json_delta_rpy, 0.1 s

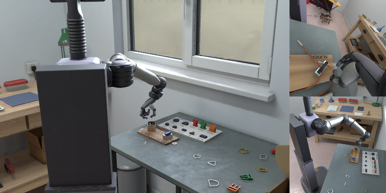R 449 -289 71, -22 -18 -96, 9 97 -20, 6, tips 14 26 90, 15 53 92, 6 36 62, -8 34 56. Base. Camera -1234 -214 742, 95 -3 -31, -4 -100 -2

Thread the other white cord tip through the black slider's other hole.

{"arm": {"position": {"x": -11.9, "y": -0.9, "z": 0.8}, "rotation": {"roll": 2.1, "pitch": -5.0, "yaw": 0.4}}}
